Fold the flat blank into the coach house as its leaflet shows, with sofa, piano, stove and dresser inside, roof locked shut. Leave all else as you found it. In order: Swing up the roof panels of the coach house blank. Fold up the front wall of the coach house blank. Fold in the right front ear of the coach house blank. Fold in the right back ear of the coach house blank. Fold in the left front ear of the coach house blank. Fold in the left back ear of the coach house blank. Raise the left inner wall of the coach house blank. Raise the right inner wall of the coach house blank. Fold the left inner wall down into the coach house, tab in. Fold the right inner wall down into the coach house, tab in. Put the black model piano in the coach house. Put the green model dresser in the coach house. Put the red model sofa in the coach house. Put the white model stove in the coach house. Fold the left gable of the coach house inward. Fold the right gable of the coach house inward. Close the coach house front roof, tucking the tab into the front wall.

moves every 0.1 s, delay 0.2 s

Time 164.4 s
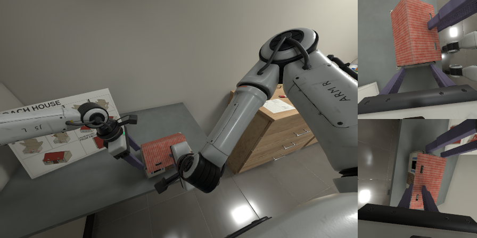C540 R496614318474577558468436570030e557517319 L459616321525596512541500409085e396530258

R497502506504500502500
R497502506504500502500
R497501506504500502500
R497501507504500502500
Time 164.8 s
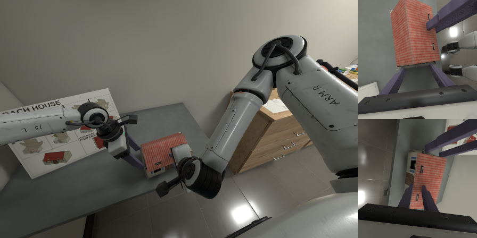C540 R495615319471573562470431566029e555520320 L459616321525596512541500409085e396530258

R497502506503501501500e492503500
R498504504502501500500
R499505503502500501500
R499505503502500501500
